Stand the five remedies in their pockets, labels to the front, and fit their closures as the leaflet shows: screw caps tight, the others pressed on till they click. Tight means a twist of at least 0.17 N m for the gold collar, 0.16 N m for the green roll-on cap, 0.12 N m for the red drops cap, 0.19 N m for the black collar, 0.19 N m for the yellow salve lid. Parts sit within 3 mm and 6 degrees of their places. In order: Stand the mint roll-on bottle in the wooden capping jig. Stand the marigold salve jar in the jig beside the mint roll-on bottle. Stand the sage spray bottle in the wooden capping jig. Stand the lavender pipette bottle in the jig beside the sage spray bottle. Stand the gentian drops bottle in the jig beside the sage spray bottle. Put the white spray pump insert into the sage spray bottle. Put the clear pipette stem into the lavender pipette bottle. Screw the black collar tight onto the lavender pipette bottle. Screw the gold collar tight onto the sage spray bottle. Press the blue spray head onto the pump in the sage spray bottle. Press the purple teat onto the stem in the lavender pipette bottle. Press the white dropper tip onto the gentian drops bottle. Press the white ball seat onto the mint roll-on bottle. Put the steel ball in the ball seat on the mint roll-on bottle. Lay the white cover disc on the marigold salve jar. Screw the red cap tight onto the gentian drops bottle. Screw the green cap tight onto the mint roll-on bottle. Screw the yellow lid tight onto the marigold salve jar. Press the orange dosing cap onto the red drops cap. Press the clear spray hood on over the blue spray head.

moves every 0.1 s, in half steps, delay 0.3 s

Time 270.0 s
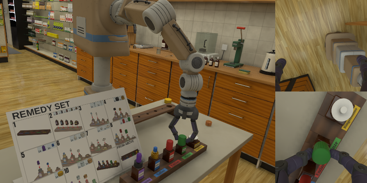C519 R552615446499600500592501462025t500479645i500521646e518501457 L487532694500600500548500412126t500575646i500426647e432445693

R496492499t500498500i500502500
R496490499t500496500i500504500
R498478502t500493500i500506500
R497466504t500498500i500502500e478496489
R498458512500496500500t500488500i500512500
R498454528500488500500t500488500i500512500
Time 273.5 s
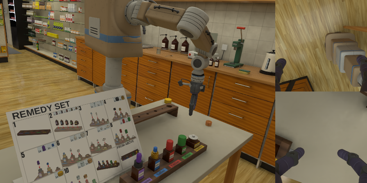C519 R572606501499600500538500592061t500461646i500538646e548505465 L502532694500600500548500412126t500575646i500426647e447445693

hold
hold
hold
hold
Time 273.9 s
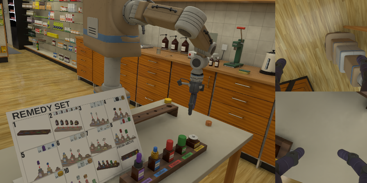C519 R573607501499600500538501592061t500461646i500538646e548505465 L503533694500600500548500412126t500575646i500426647e448445693

hold
R497500516500496500500
R495502536500492500500
R490506557500484500500
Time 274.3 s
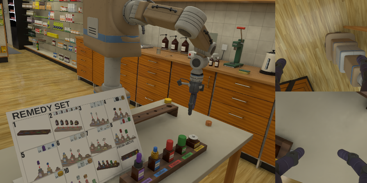C519 R572606501499600500538500592061t500461646i500538646e548505465 L503532694500600500548500412126t500575646i500426647e448445693

R485510576500478500500
R482512598500474500500
R481514613500472500500
R478514618500470498500
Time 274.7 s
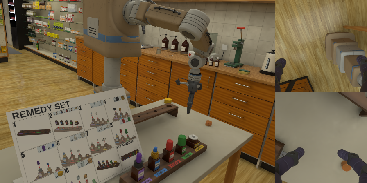C519 R571608513499600500528500596061t500461646i500538646e555508472 L503532694500600500548500412126t500575646i500426647e448445693

R479514622500470498500e557530613
R479512622500470500500
R479510622500470500500
R480506620502472500500
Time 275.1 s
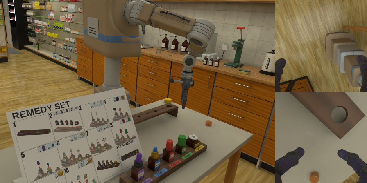C519 R567612538500600499506501600061t500461646i500538646e568516492 L503532694500600500548500412126t500575646i500426647e448444693

R479506622502472498500
R479504622500470498500
R480502618500470498500
R483504607502472500500e484500609
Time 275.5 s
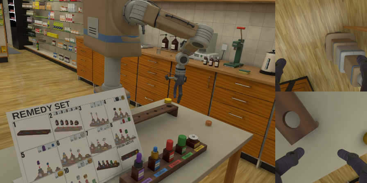C519 R563615565500600500484500599061t500461646i500538646e573521519 L503532694500600500548500412126t500575646i500426647e448444693

R484510591502472500500
R489526567502476498500
R492538539502482498500
R497534516502490498500
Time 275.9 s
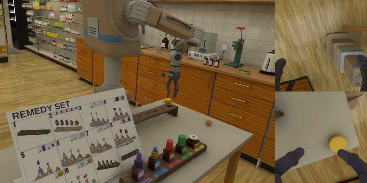C519 R559617589499600499462500593061t500461646i500538646e569522543 L503532694500600500548500412126t500575646i500426647e448445693

R499524504
R498512498
R499502496
hold
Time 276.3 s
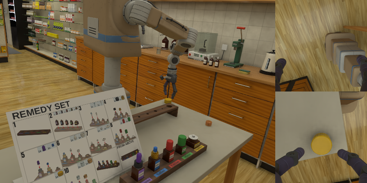C519 R559624595500600500454500589061t500461646i500538646e565527550 L503532694500600500548500412126t500575646i500426647e448444693

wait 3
R499498496
R499498494
R499498494
hold
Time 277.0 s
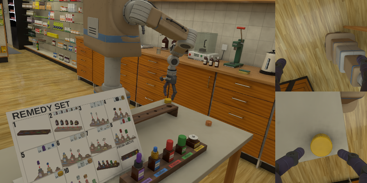C519 R559625595500600500455500589061t500461646i500538646e565527549 L503532694500600500548500412126t500575646i500426647e448445693

hold
R496510497t500501500i500498500
R492522498498500500500t500506500i500492500
R494526499t500503500i500497500
